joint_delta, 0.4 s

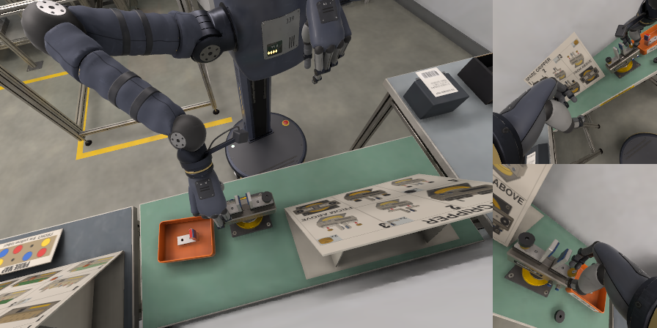R joints -18 121 10 120 75 -45 66, 499 -368 117, 0 0 -100, 98 -20 0, 24, tips 15 27 125, 24 65 125, 6 67 125, -10 42 57, -22 41 52. L joints 128 13 -78 115 95 -94 93, 353 -55 293, 0 0 -100, -98 20 0, 19, tips 15 -23 124, 15 -71 125, 7 -43 74, -10 -41 66, -22 -39 59. Torso joints 616. Camera 677 -334 668, -43 12 -90, 42 90 -8

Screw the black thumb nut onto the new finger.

R505503498499507500496505t500497500i500504500m500503500r500498508l501498505 L500500500500500500500501t500500500i500500500m500500500r500500500l500500500
